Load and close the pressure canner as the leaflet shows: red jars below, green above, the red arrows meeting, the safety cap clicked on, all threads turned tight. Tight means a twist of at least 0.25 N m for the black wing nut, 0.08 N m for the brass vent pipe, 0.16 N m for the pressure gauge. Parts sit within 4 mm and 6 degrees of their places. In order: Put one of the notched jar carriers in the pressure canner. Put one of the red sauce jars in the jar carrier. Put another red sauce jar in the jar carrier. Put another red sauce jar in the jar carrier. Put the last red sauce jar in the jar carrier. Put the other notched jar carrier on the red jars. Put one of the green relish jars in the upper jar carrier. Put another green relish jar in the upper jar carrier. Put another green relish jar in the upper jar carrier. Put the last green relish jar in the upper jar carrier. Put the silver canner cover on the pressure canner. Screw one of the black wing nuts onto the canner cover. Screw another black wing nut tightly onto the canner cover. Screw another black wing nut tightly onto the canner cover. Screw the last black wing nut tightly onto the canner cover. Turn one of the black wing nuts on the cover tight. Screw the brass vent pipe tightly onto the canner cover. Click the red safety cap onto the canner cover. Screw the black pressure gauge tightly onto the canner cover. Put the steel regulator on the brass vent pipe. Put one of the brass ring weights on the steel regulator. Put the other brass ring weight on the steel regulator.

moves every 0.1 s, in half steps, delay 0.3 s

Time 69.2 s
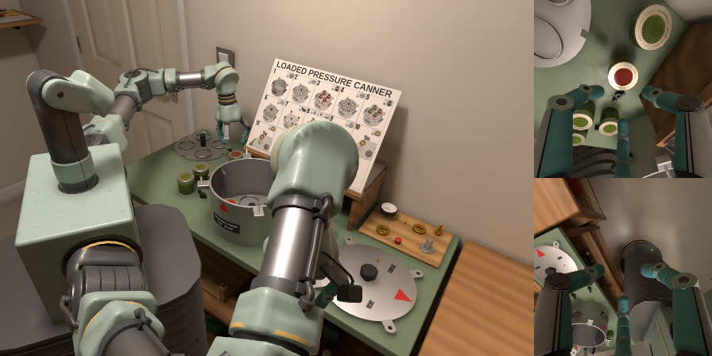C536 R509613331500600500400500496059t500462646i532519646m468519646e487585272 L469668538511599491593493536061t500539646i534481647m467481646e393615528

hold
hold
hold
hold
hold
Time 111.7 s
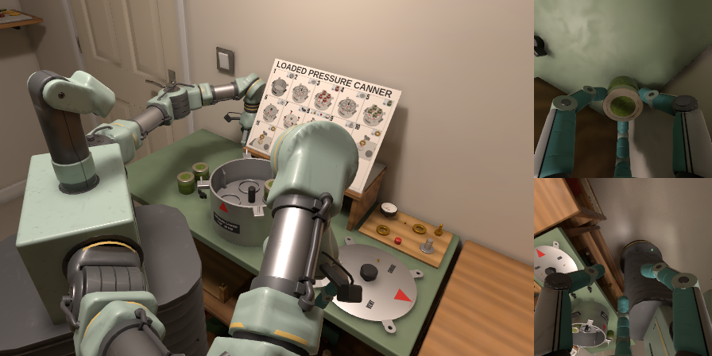C536 R509613331500600500400500496059t500462646i532519646m468519646e487585272 L485681558500600500444500583050t500533646i529484646m471483646e423625524

L480392474500510500500
L467384453500512500500
L455386439500512500500
L448392429500512500500
L445396426500512500500
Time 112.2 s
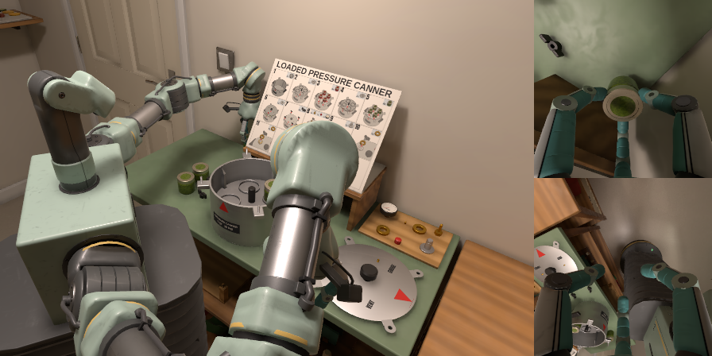C536 R509613332500600500400500496059t500462646i532519646m468519646e487585272 L484669556500600500446500584050t500533646i529484646m471483646e421618524

L447398421500512500500
L451402414498512501500
L460412402498512501500
L473426390498512501500
L490446378498512501500
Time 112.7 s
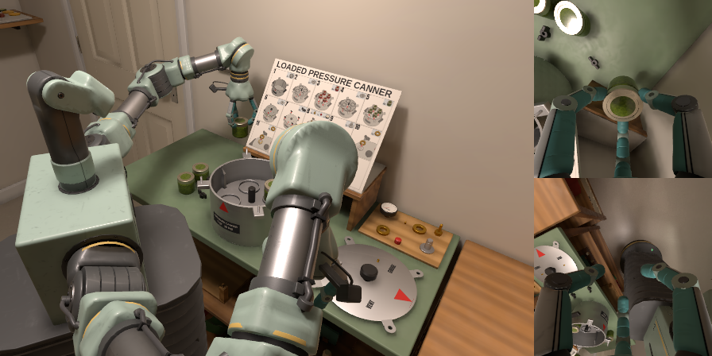C536 R509613331500600500400500496059t500462646i532519646m468519646e487585272 L474646542501600501454500589050t500533646i529484646m471483646e407607526

L506468371500514500500
L523490369500514500500
L533506369498512501500
L540516370498512501500
L541522372498512501500
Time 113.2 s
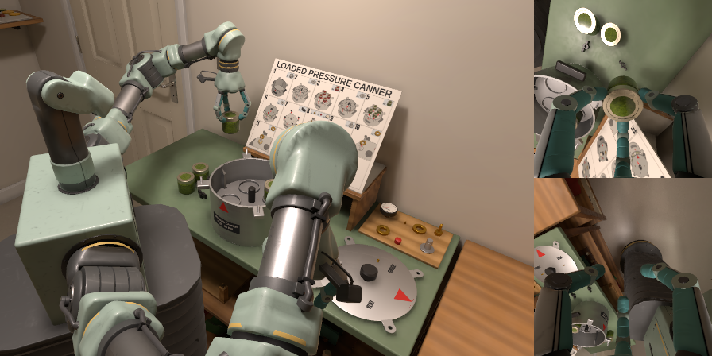C536 R509613331500600500400500496059t500462646i532519646m468519646e487585272 L469632520501600500462500593050t500533646i529484646m471483646e404601525

L542524374500514500500
L542522374500512500500
L542522374498512501500
L542522374497512499500
L542524374497512499500
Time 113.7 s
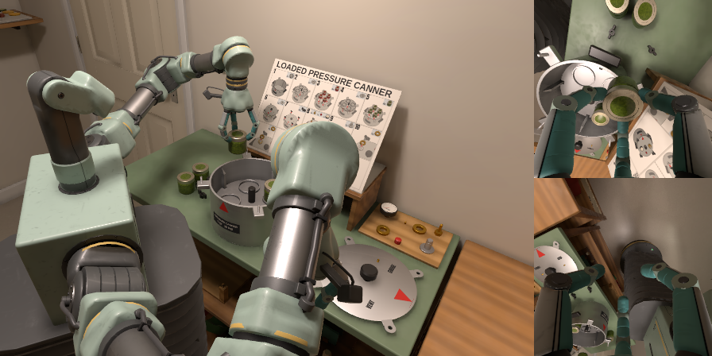C536 R509613331500600500400500496059t500462646i532519646m468519646e487585272 L477636492500600501471499596050t500533646i529484646m471483646e419603522

L541526376499512498500
L540542383500512500500
L535560398500510500500
L524576429
L511576459
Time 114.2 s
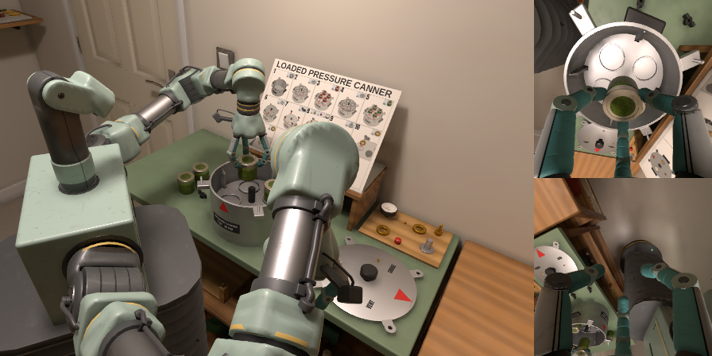C536 R509613331500600500400500496059t500462646i532519646m468519646e487585272 L487641466500600500480500598050t500533646i529484646m471483646e441607513

L502554484
Li462521477m538521477
hold
hold
hold
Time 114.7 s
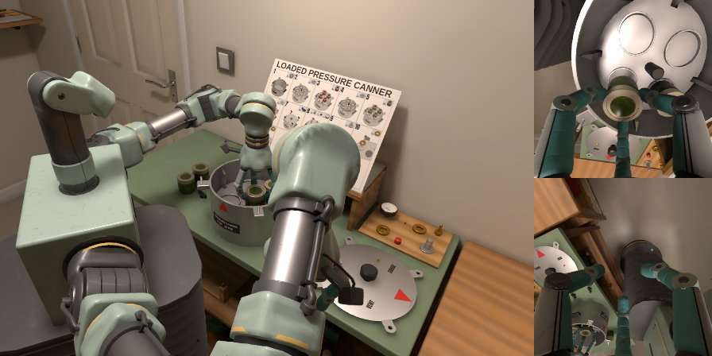C536 R509613331500600500400500497059t500462646i532519646m468519646e487585272 L492656451500600501484499599050t500533645i529484646m471483646e454617506

L496510502
L495522504497502499500
L495532504
L494530502
L496520502500500500500
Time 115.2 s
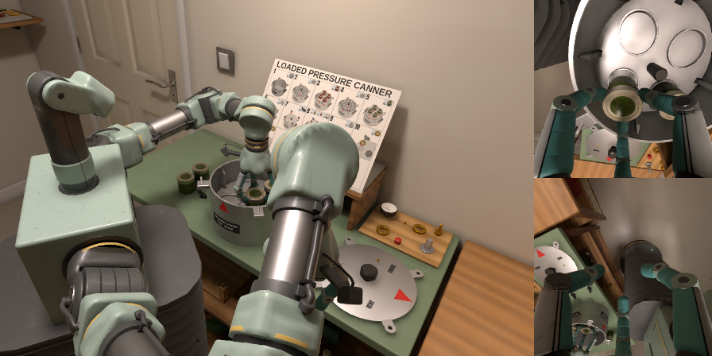C536 R509613331500600500400500496059t500462646i532519646m468519646e487585272 L492657451500600500484500599050t500532645i529483646m471483646e454618506

hold
hold
hold
L494498502
L493498505
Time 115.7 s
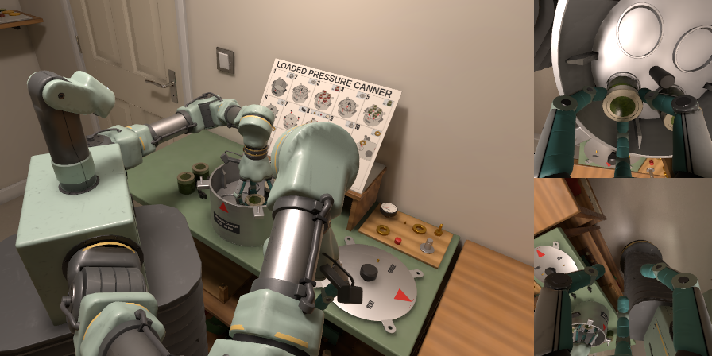C536 R509613331500600500400500496059t500462646i532519646m468519646e487585272 L492663451500600500485500599050t500532645i529483646m471483646e453623507

hold
hold
hold
hold
Lt500485495i479512492m521512492
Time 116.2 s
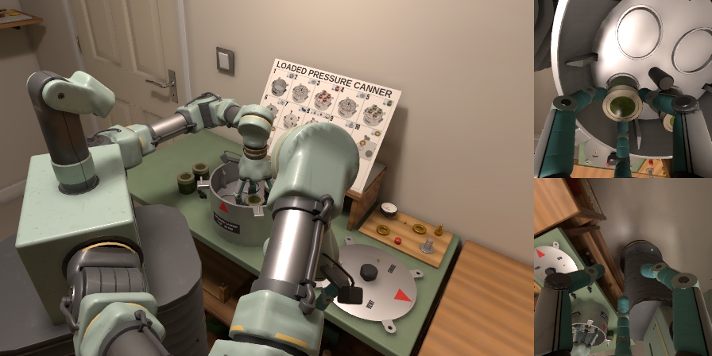C536 R509613331500600500400500496059t500462646i532519646m468519646e487585272 L491663452500600500485500599050t500532645i529483646m471483646e452623507

L496498502500502500500t500499500i499500500m501500500
Lt500501500i501499500m499499500
L498494501500500500500t500502500i502499500m498499500
L498480501t500502500i502499500m498499500
L494460502
L482446508500510500500t500501500
L465440515500520500500i501499500
L449436524500532500500t500502500
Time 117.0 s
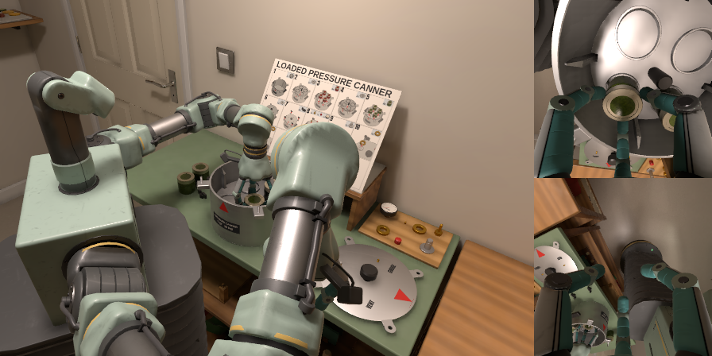C536 R509613331500600500400500496059t500462646i532519646m468519646e487585272 L491662452500600500485500599056t500535646i532482646m468481646e452622507

L438434528500540500500m499500500
L433432531500544500500t500502501i501500500
L431432532500546500500
L431432532502546499500
L431434532500546500500
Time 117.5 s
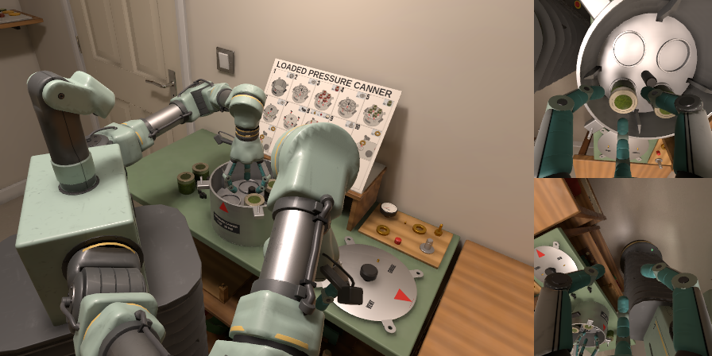C536 R509613331500600500400500496059t500462646i532519646m468519646e487585272 L484650455500600500500500600059t500538646i533481646m467481646e447613510

L431434532500546500500
L431434532500546500500
L431432532500546500500
L431434532501546502500
L432436533501546502500
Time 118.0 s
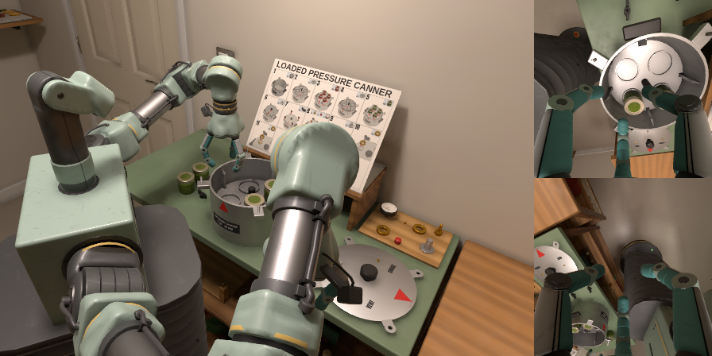C536 R509613331500600500400500496059t500462646i532519646m468519646e487585272 L470636462501600500534500594061t500539647i533481646m467481646e433602516

L433438537502546499500
L434442545502546499500
L435446558500544500500
L436454575501532502500e385472505
L438460589500518500500e374476499
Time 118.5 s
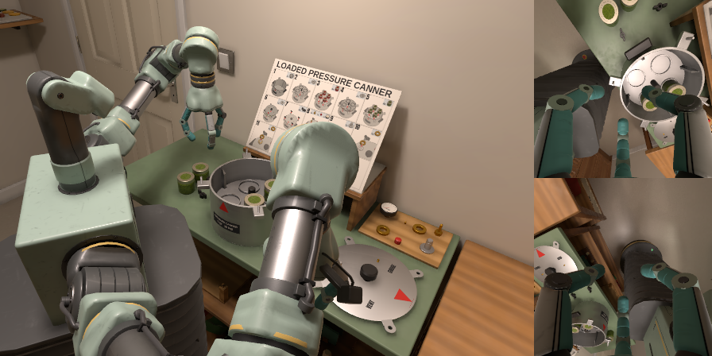C536 R509613331500600500400500496059t500462646i532519646m468519646e487585272 L456623469500600500563500578061t500539647i533481646m467481646e417592519

L448472592e386486496
L458482585
L474492557
L488496529
hold
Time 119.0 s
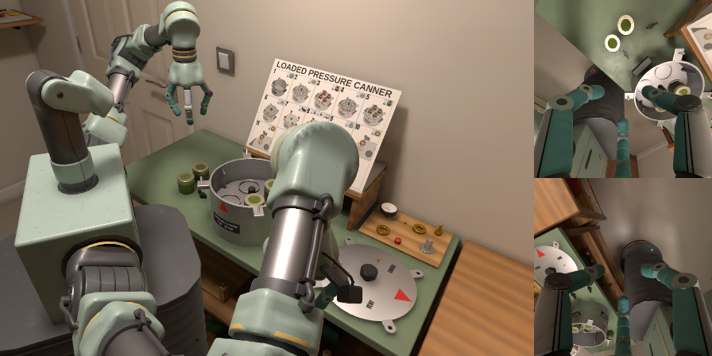C536 R509613331500600500400500496059t500462646i532519646m468519646e487585272 L444613484501600500578499563061t500539647i533481646m467481646e393587520

hold
hold
hold
hold
hold
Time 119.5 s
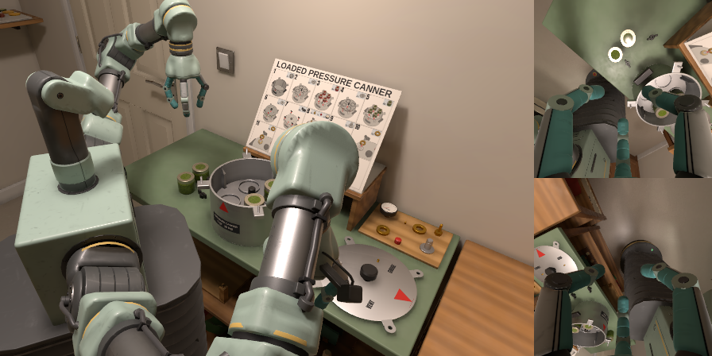C536 R509613331500600500400500496059t500462646i532519646m468519646e487585272 L441613492501600500578499563061t500539647i533481646m467481646e386588520

B501494506
B504483517
B508470530
B511458540
B514449549
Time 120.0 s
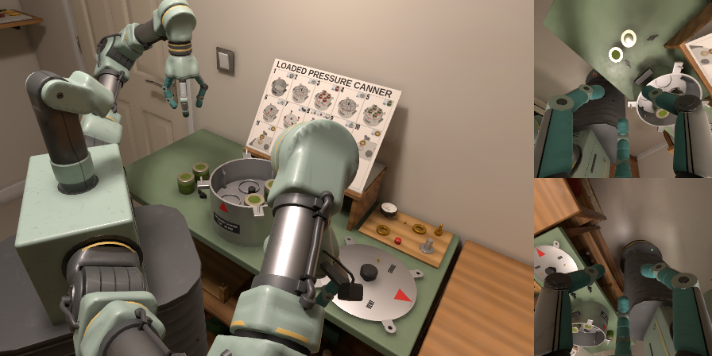C536 R509613332500600500400500495059t500462646i532519646m468519646e488585272 L440613492501600500577499564061t500539647i533481646m467481646e386588519

B516443556
B518439560
B518438561
B518439560
B517444556
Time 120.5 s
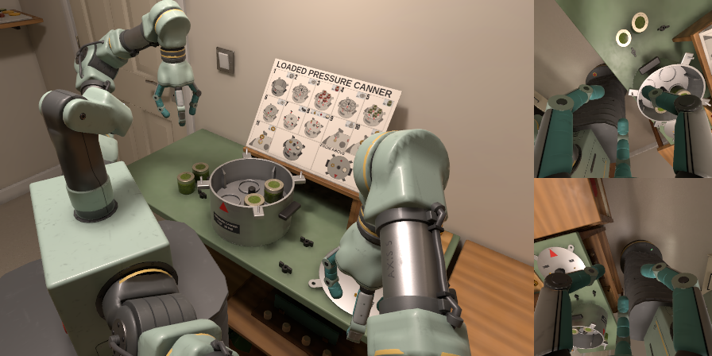C536 R535613329500600500402500479059t500462646i532519646m468519646e520585268 L439612475501600501565499576061t500539647i533481646m467481646e381587497

B515450550
B511459541
B508469531
B505481519
hold
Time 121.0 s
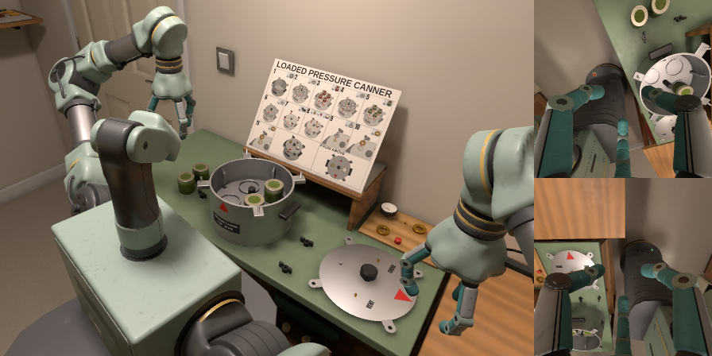C536 R564613334499600500409499459059t500462646i532519646m468519646e563585271 L441612457500600501549499587061t500539647i533481646m467481646e378588465

hold
hold
hold
hold
hold
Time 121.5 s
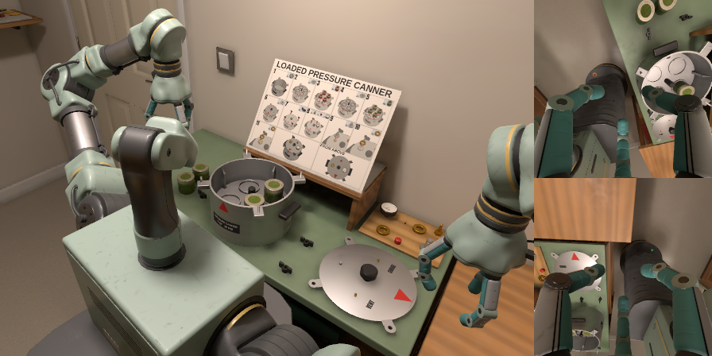C536 R569613337500600500411500455059t500462646i532519646m468519646e575584274 L440613454501600501544499590061t500539647i533481646m467481646e378588456

hold
hold
hold
L471498519500510500500t500502500i501499500m498499500
L447500540500522500500t500506500i506497500m494496500
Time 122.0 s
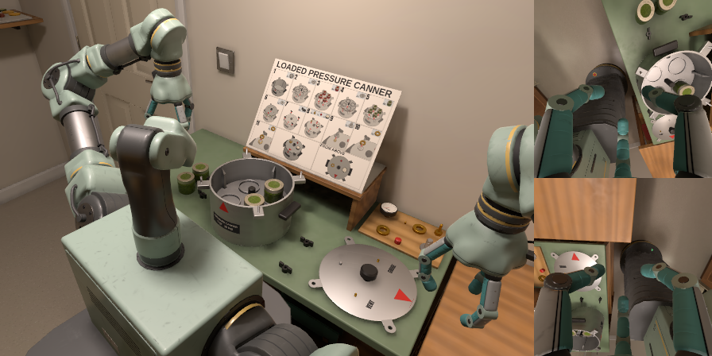C536 R570613336500600500411500455059t500462646i532519646m468519646e575585274 L441613454500600501544499590061t500539647i533481646m467481646e379588456

L430516565500534500500t500506500
L428536581500540500500m496498500
L449566589500544500500
L476588591501546502500
L498604588501548502500
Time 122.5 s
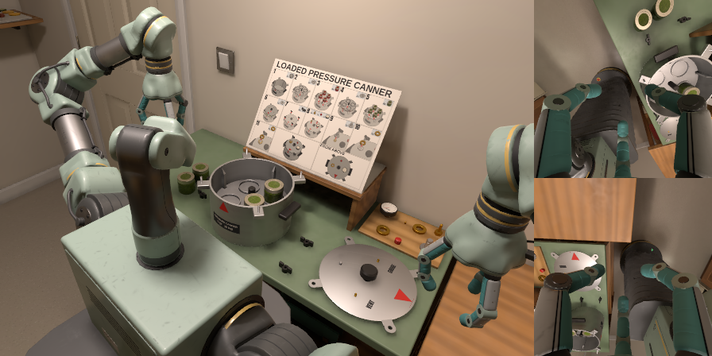C536 R570613336500600500411500455059t500462646i532519646m468519646e575585274 L433614461501600500556499583072t500544647i538478646m462478646e373589453

L508608586503548501500
L510610585502546499500
L507610584502546499500
L507610584502546499500
L507612582502546499500
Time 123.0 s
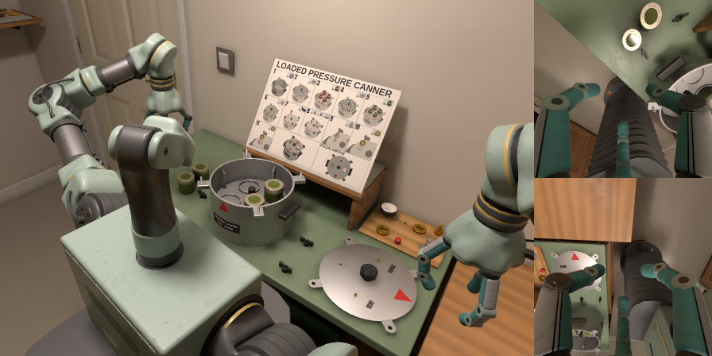C536 R570613337500600500411500455059t500462646i532519646m468519646e575585274 L429634480500600500580500560073t500545647i539478646m461478646e369600455

L507616573502542499500
L506620560502536499500
L506614539
L503598523502512499500
L501564508
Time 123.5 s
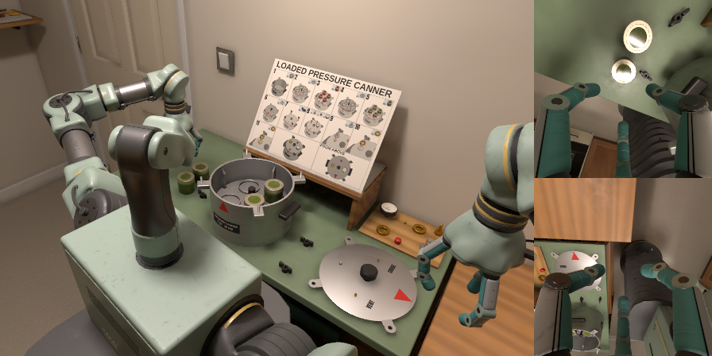C536 R570613337500600500411500455059t500462646i532519646m468519646e575585274 L431659498500600499595500531073t500545647i539478646m461478646e372608459

hold
hold
hold
hold
hold
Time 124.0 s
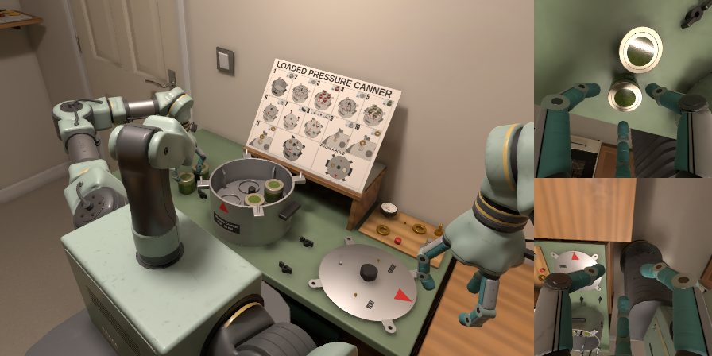C536 R570613337500600500411500455059t500462646i532519646m468519646e575585274 L432675502500600500597500523073t500545647i539478646m461478646e374613462

L500508496500498500500t500496500i496502500m504502500
L501520493t500495500
L503530492t500495500i496502500m504502500
L502530495t500495500i496502500m504502500
L501520497t500495500i496502500m504502500
Lt500495500i496502500m504502500
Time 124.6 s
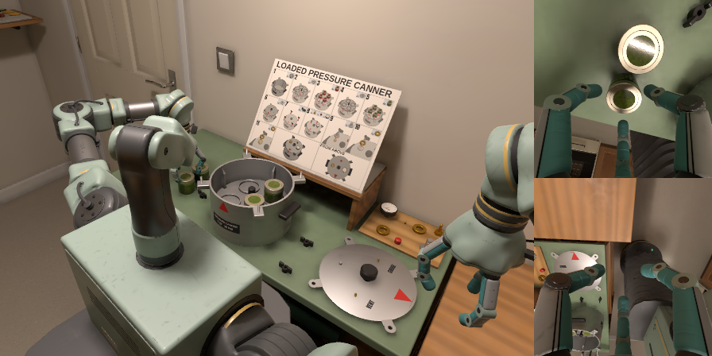C536 R570613337500600500411500455059t500462646i532519646m468519646e575585274 L432677502500600500597500524067t500541647i536479647m464479646e374614462

Lt500494500i496502500m504502500
Lt500499500i496502500m504502500
Li499500500m504502500
Lt500492498i492505498m508505498
Lt500479492i477514490m522513490
Lt500468486i464521480m535520480
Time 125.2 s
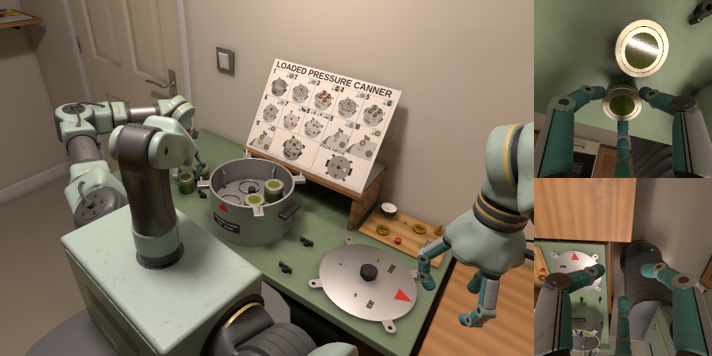C536 R570613337500600500411500455059t500462646i532519646m468519646e575585274 L432681501500600500597500524055t500535647i531482647m469482647e374615462

L499492498t500467484i462522476m537522477
L499484498i462522477
L504462494e504482500
L512438486500502500500t500469485m537523477e506472499
L524410475i463523477
L535392465500504500500
L542382460500504500500
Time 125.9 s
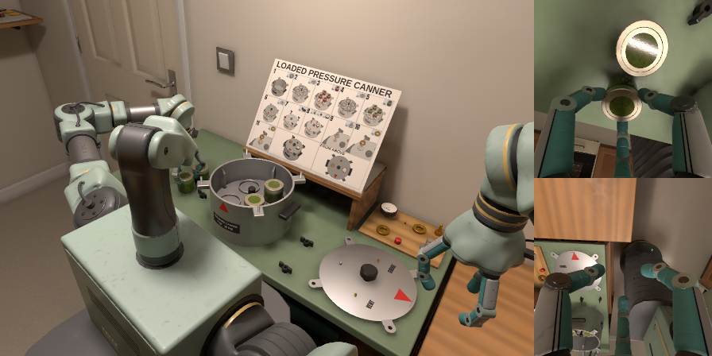C536 R570613337500600500411500455059t500462646i532519646m468519646e575585274 L432679502500600500597500524050t500532646i529482646m471482646e374614462

L543380458500504500500
L546382454500504500500
L551388450500504500500
L563404439500504500500
L574426429498504501500
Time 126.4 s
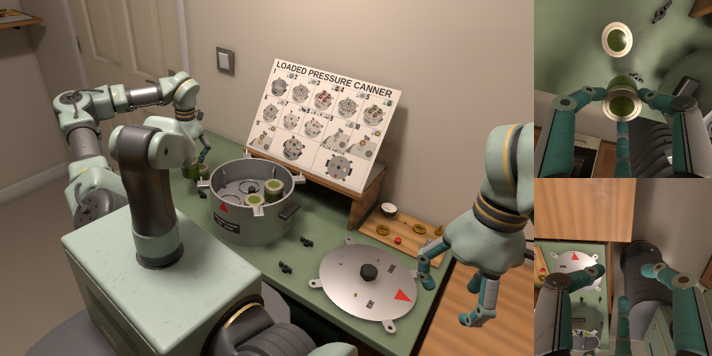C536 R570613337500600500411500455059t500462646i532519646m468519646e575585274 L439658495500600500598500522050t500532646i529482646m471482646e377606462

L585454418500504500500e563452510
L591478413500504500500
L594498410500504500500
L590516414
L574548429497504499500
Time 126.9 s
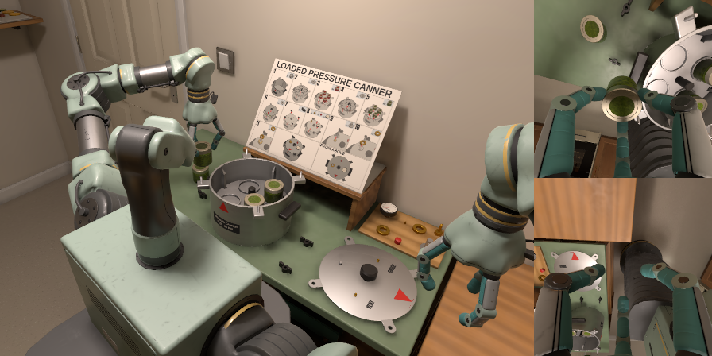C536 R570613337500600500411500455059t500462646i532519646m468519646e575585274 L453640483500600500598500519050t500532646i529482646m471482646e387594463

L552576449
L529586470
L510576487
L500548496m536524477
hold
